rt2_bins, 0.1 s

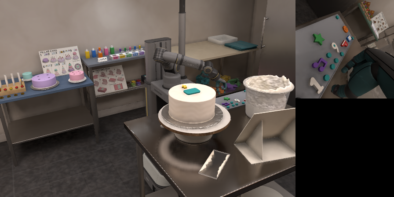R 413 182 116, 19 -1 -98, 3 100 -1, 19, tips 12 18 104, 12 61 106, 5 36 62. Base. Camera 1787 -978 895, -83 37 -42, 43 90 -4

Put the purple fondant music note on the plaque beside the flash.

0 126 137 120 128 128 132 196 128 128 128 128 128 128 128 128 128 128 128 128
